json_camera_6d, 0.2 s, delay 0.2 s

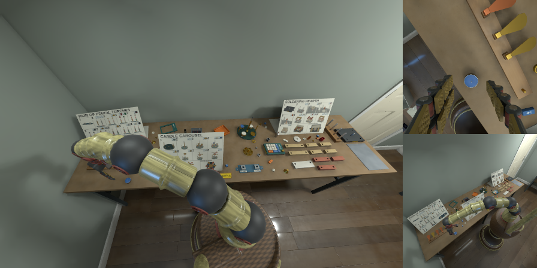R -530 234 827, 1 61 79, 43 -72 55, 56. Base. Camera 936, 1 -61 -79
{"arm": {"position": [-0.530, 0.234, 0.827], "rotation": [-0.903, -0.332, 0.272, 0.429, -0.717, 0.549], "gripper": 0.056}, "base": [0.000, 0.000, 0.000]}

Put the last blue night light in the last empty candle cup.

{"arm": {"position": [-0.529, 0.262, 0.864], "rotation": [-0.916, -0.316, 0.247, 0.401, -0.725, 0.560], "gripper": 0.056}, "base": [0.000, 0.000, 0.000]}
